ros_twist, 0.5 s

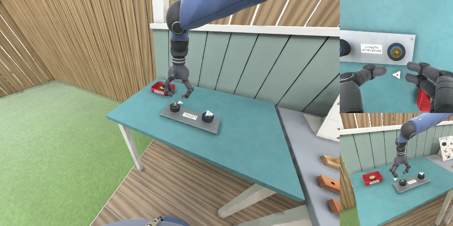R 688 85 107, 0 -1 -100, 26 97 -1, 44, tips 0 -34 159, 15 32 160, -15 32 160. Camera 137 15 455, 74 15 -65, 20 -98 0

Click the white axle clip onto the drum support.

twist: {linear: {x: 0.132, y: -0.026, z: -0.111}, angular: {x: 0.00, y: 0.00, z: 0.00}}
gripper: {position: 0.044}
thumb: {thumb_x: 0.000, thumb_y: 0.000, thumb_z: 0.000}
index: {index_x: 0.000, index_y: 0.000, index_z: 0.000}
middle: {middle_x: 0.000, middle_y: 0.000, middle_z: 0.000}
